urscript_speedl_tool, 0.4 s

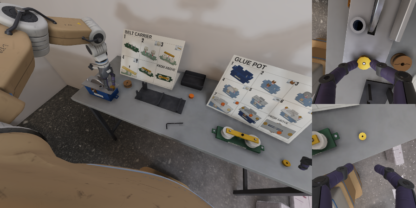R 520 455 54, 21 97 13, 68 -5 -73, 39, tips 0 -28 146, 0 28 146. L -258 500 508, 0 100 0, 14 0 99, 21, tips 0 19 145, 0 -19 146. Base. Head 23 53. Camera 1439, 0 80 60, 100 0 0

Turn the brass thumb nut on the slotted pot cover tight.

speedl(in_tool([0.000, 0.000, 0.000, 0.00, 0.00, 0.00]), a=5) # right
rq_move(175) # right
set_thumb([0.000, 0.000, 0.000]) # right
set_index([0.000, 0.000, 0.000]) # right
speedl(in_tool([0.000, 0.001, 0.001, -0.01, -0.01, 2.22]), a=5) # left
rq_move(243) # left
set_thumb([0.000, 0.000, 0.000]) # left
set_index([0.000, 0.000, 0.000]) # left
set_base([0.000, 0.000, 0.000])
set_head([0.00, 0.00])
